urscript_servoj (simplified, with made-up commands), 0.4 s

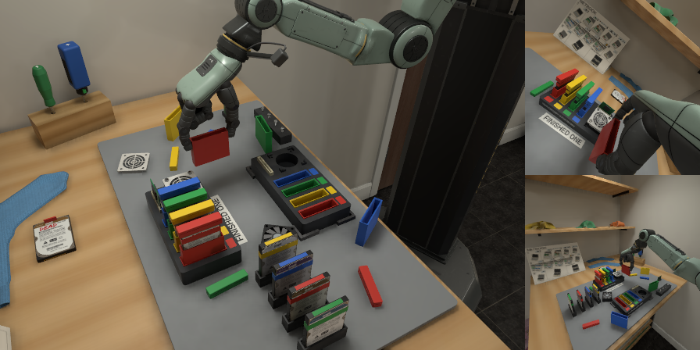R joints 31 21 94 6 -79 -8, 634 -285 158, 0 0 -100, 93 -37 0, 45, tips 20 13 149, 20 103 150, 8 52 77, -13 49 69. Torso joints 781. Base. Camera 1100 237 649, -59 -48 -65, -64 77 0
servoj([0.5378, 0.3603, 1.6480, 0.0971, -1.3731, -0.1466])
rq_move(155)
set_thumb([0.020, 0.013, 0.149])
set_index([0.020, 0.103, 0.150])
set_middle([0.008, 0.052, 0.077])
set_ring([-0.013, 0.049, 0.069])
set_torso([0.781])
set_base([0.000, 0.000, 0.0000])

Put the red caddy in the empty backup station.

servoj([0.3509, 0.2141, 1.8990, -0.0204, -1.5035, 0.0309])
rq_move(186)
set_thumb([0.021, 0.033, 0.147])
set_index([0.021, 0.082, 0.149])
set_middle([0.008, 0.054, 0.076])
set_ring([-0.013, 0.051, 0.067])
set_base([0.000, 0.000, -0.0001])
